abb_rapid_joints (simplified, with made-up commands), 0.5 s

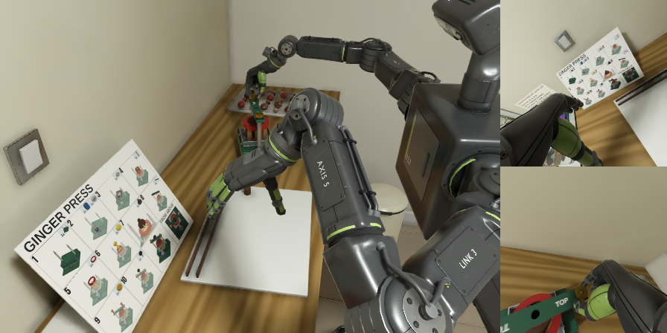R joints 114 80 -114 69 93 -51 26, 518 -609 203, 14 22 -97, 85 -53 0, 12, tips 15 29 125, 15 69 126, 6 43 74, -10 40 66, -21 39 60. L joints 89 51 -58 121 71 -102 62, 449 195 307, 0 0 -100, -100 0 0, 96, tips 15 12 123, 21 -106 124, 4 -106 125, -13 -107 122, -28 -104 102. Torso joints 441. Base. Camera 385 726 736, 9 -84 -54, -99 -11 -1
T_ROB_R: MoveAbsJ [114.3,80.1,-114.2,69.3,92.8,-51.4,25.6], v10, fine, tool0;
T_ROB_R: g_MoveTo 12.5;
T_ROB_R: Set_thumb [15.0,28.6,124.6];
T_ROB_R: Set_index [14.7,69.0,126.2];
T_ROB_R: Set_middle [6.1,43.2,74.3];
T_ROB_R: Set_ring [-10.1,40.3,66.0];
T_ROB_R: Set_little [-21.3,39.0,59.8];
T_ROB_L: MoveAbsJ [89.1,51.1,-58.1,121.2,70.7,-102.1,61.6], v10, fine, tool0;
T_ROB_L: g_MoveTo 96.0;
T_ROB_L: Set_thumb [15.0,12.0,123.1];
T_ROB_L: Set_index [21.1,-105.6,124.2];
T_ROB_L: Set_middle [4.0,-106.2,125.3];
T_ROB_L: Set_ring [-12.6,-106.9,121.5];
T_ROB_L: Set_little [-28.2,-104.4,102.2];
Set_torso [441.0];
Set_base [0.0,0.0,0.0];

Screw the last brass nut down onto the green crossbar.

T_ROB_R: MoveAbsJ [119.5,80.3,-119.8,74.9,81.7,-53.4,45.2], v50, fine, tool0;
T_ROB_R: g_MoveTo 0.0;
T_ROB_R: Set_thumb [20.9,70.9,102.5];
T_ROB_R: Set_index [23.9,23.4,101.1];
T_ROB_R: Set_middle [6.1,43.3,71.3];
T_ROB_R: Set_ring [-10.1,40.3,63.1];
T_ROB_R: Set_little [-20.3,39.1,56.7];
T_ROB_L: MoveAbsJ [89.1,51.2,-58.1,121.3,70.7,-102.1,61.6], v10, fine, tool0;
